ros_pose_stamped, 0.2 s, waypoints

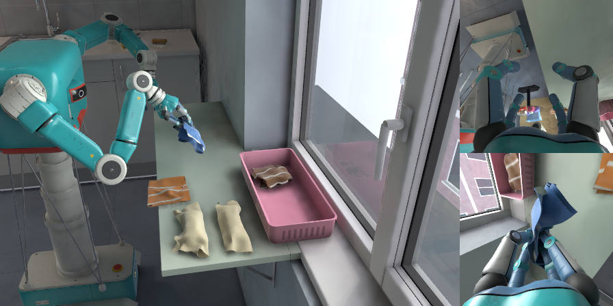R 512 -177 188, 68 2 -74, -55 69 -48, 4, tips 0 -10 125, 7 0 128, 0 8 127, -8 0 127. L 371 246 89, -1 -35 -94, 85 49 -19, 69, tips 0 41 123, 42 0 123, 0 -41 123, -41 0 123. Base. Camera 470 -1494 768, 12 88 -47, 99 -14 -1
right_pose: {position: {x: 0.5121, y: -0.1770, z: 0.1881}, orientation: {x: -0.372, y: 0.854, z: -0.135, w: 0.337}}
right_gripper: {position: 0.0044}
right_thumb: {thumb_x: 0.0000, thumb_y: -0.0097, thumb_z: 0.1249}
right_index: {index_x: 0.0071, index_y: 0.0000, index_z: 0.1275}
right_middle: {middle_x: 0.0000, middle_y: 0.0080, middle_z: 0.1265}
right_ring: {ring_x: -0.0082, ring_y: 0.0000, ring_z: 0.1272}
left_pose: {position: {x: 0.3707, y: 0.2457, z: 0.0887}, orientation: {x: 0.478, y: 0.860, z: -0.156, w: 0.083}}
left_gripper: {position: 0.0693}
left_thumb: {thumb_x: 0.0000, thumb_y: 0.0413, thumb_z: 0.1228}
left_index: {index_x: 0.0416, index_y: 0.0000, index_z: 0.1228}
left_middle: {middle_x: 0.0000, middle_y: -0.0414, middle_z: 0.1228}
left_ring: {ring_x: -0.0414, ring_y: 0.0000, ring_z: 0.1231}
base: {forward: 0.0000, left: 0.0000, turn_left: 0.000}

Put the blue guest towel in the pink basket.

right_pose: {position: {x: 0.5825, y: -0.2253, z: 0.2057}, orientation: {x: -0.377, y: 0.864, z: -0.127, w: 0.309}}
right_gripper: {position: 0.0000}
right_thumb: {thumb_x: 0.0000, thumb_y: 0.0214, thumb_z: 0.1004}
right_index: {index_x: -0.0389, index_y: 0.0000, index_z: 0.0858}
right_middle: {middle_x: 0.0000, middle_y: -0.0329, middle_z: 0.0855}
right_ring: {ring_x: 0.0373, ring_y: 0.0000, ring_z: 0.0856}
left_pose: {position: {x: 0.3706, y: 0.2457, z: 0.0888}, orientation: {x: 0.478, y: 0.860, z: -0.156, w: 0.083}}
left_gripper: {position: 0.0696}
left_thumb: {thumb_x: 0.0000, thumb_y: 0.0415, thumb_z: 0.1229}
left_index: {index_x: 0.0419, index_y: 0.0000, index_z: 0.1229}
left_middle: {middle_x: 0.0000, middle_y: -0.0416, middle_z: 0.1227}
left_ring: {ring_x: -0.0417, ring_y: 0.0000, ring_z: 0.1231}
base: {forward: 0.0001, left: 0.0000, turn_left: 0.000}
